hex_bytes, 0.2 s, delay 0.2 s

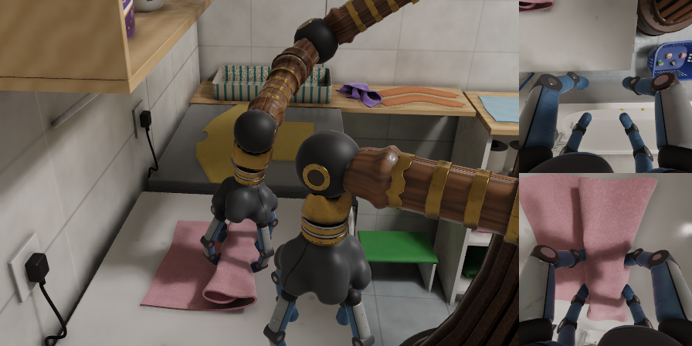R -47 674 888, -14 99 2, 62 10 -78, 90, tips 0 -57 178, 51 5 179, 5 53 179, -51 -5 178. L 84 574 558, 0 100 0, 78 0 63, 90, tips 0 55 179, 54 0 178, 0 -55 179, -55 0 179. Camera 723, 0 48 88, 100 0 0

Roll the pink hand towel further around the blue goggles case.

8968927C96DA91B7FAA1180080080080080080080080080080080080080080080080080080089B800800800800800800800800800800800800
